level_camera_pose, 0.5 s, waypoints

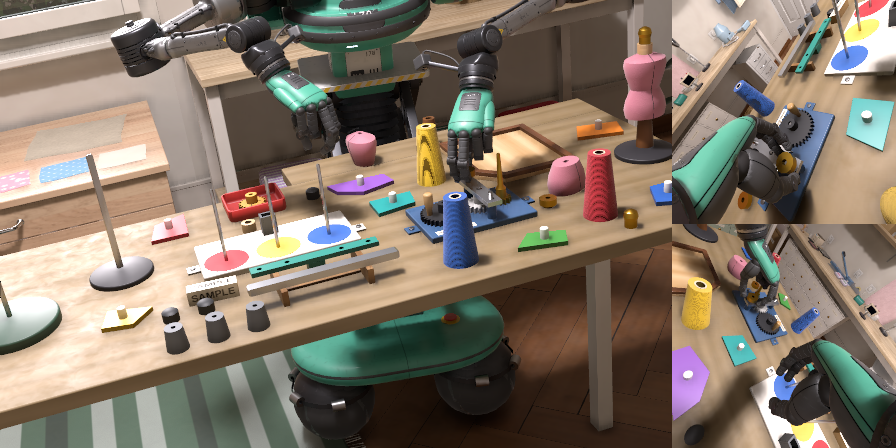R -110 530 1481, 0 100 0, 78 0 -63, 30, tips 15 24 125, 24 69 125, 6 69 126, -10 40 66, -22 39 60. L 141 605 1457, -1 100 1, 35 0 94, 31, tips 17 -24 124, 25 -70 125, 6 -71 125, -10 -42 58, -22 -41 52. Camera 671, -6 42 91, 99 14 0
R472633620500600500578500437030t500500500i500500500m500500500r500500500l500500500 L535651614499600501535500594031t500500500i500500500m500500500r500500500l500500500

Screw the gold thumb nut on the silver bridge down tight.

R472633620500600500579500438030 L535651614499600500434499575032t498502500r500501506l500501506
